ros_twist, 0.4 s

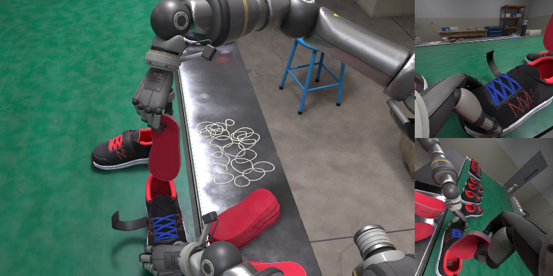R 784 -188 274, 0 -1 -100, 47 88 0, 2, tips 15 25 91, 16 41 91, 6 38 53, -8 36 47, -18 35 43. L 801 -74 25, 1 -62 -79, -100 0 -1, 75, tips 13 5 105, 17 -82 106, 4 -83 106, -11 -87 103, -23 -81 89. Camera 773 378 788, -10 -71 -70, -99 14 0

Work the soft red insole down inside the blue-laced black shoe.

right_twist: {linear: {x: 0.000, y: 0.000, z: 0.000}, angular: {x: 0.00, y: 0.00, z: 0.00}}
right_gripper: {position: 0.000}
right_thumb: {thumb_x: 0.000, thumb_y: 0.000, thumb_z: 0.000}
right_index: {index_x: 0.000, index_y: 0.000, index_z: 0.000}
right_middle: {middle_x: 0.000, middle_y: 0.000, middle_z: 0.000}
right_ring: {ring_x: 0.000, ring_y: 0.000, ring_z: 0.000}
right_little: {little_x: 0.000, little_y: 0.000, little_z: 0.000}
left_twist: {linear: {x: 0.000, y: 0.000, z: 0.000}, angular: {x: 0.00, y: 0.00, z: 0.00}}
left_gripper: {position: 0.061}
left_thumb: {thumb_x: 0.000, thumb_y: 0.000, thumb_z: 0.000}
left_index: {index_x: 0.000, index_y: 0.000, index_z: 0.000}
left_middle: {middle_x: 0.000, middle_y: 0.000, middle_z: 0.000}
left_ring: {ring_x: 0.000, ring_y: 0.000, ring_z: 0.000}
left_little: {little_x: 0.000, little_y: 0.000, little_z: 0.000}
